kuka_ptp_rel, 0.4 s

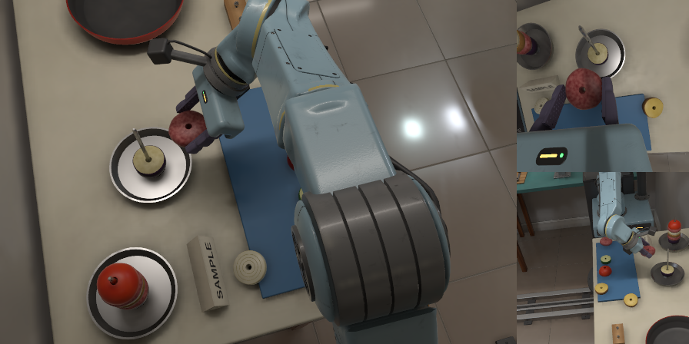R joints -3 41 -7 80 25 83 42, 653 114 145, 0 65 -76, 100 -1 0, 55. Torso joints 475. Camera 301 118 778, 34 -12 -93, -27 -96 2

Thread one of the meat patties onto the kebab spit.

PTP_REL {A1 -3.49, A2 -4.03, A3 -0.13, A4 2.15, A5 0.26, A6 -0.90, A7 4.04}
GRIP(54.1)
